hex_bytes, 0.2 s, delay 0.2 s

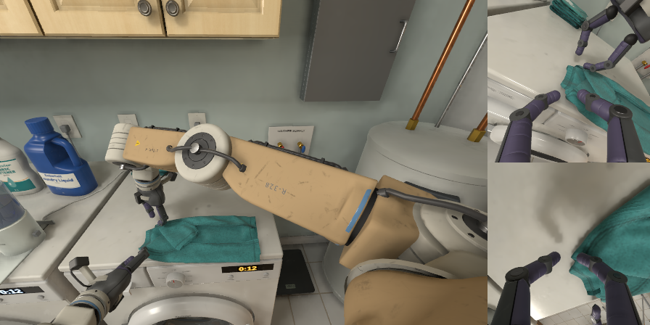R -270 463 425, -14 99 10, 80 17 -58, 23, tips 0 -20 146, 0 19 147. L -274 468 299, -4 44 90, 81 -51 28, 24, tips 0 21 146, 0 -20 147. Base. Head -45 31. Camera 500, 0 52 85, 100 0 0

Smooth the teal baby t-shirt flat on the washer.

801803844800800800D0F8008008008008008007D77F781F800800800CFC800800800800800800800800800800800
